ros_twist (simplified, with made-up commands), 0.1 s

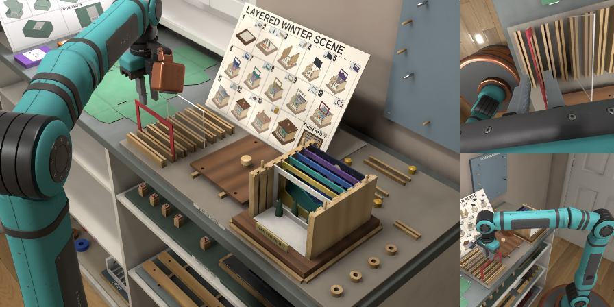R 378 457 156, 0 -1 -100, 96 29 0, 22. Base. Camera 61 -754 875, 33 74 -58, 91 -40 -1

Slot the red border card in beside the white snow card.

twist: {linear: {x: 0.000, y: 0.007, z: -0.017}, angular: {x: 0.00, y: 0.00, z: 0.00}}
gripper: {position: 0.022}
cmd_vel: {linear: {x: 0.000, y: 0.000}, angular: {z: 0.00}}
